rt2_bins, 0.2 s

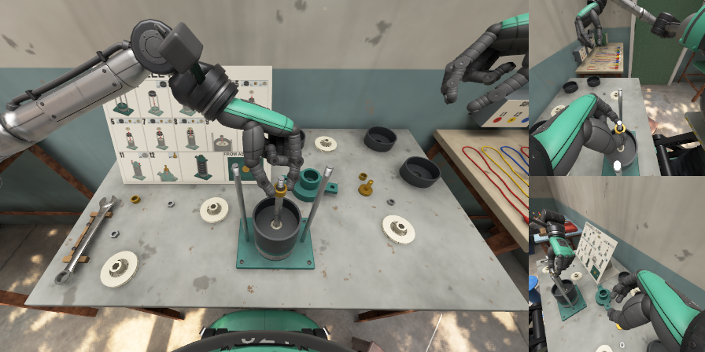R 400 -292 314, -31 44 -84, 82 58 0, 16, tips 15 31 124, 24 62 125, 7 62 126, -10 40 66, -22 40 59. L 309 -24 225, -52 -19 -84, -34 94 0, 8, tips 17 -30 124, 16 -61 126, 7 -45 63, -10 -43 56, -22 -42 51. Base. Head 0 45. Camera 125 0 472, 63 0 -78, 0 -100 0

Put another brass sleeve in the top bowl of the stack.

0 128 128 128 128 128 128 213 128 128 128 128 128 128 128 128 128 128 128 128 128 128 128 128 128 107 128 128 128 255 128 128 128 128 128 128 128 128 128 128 128 128 128 128 128 128 128 128 128 128
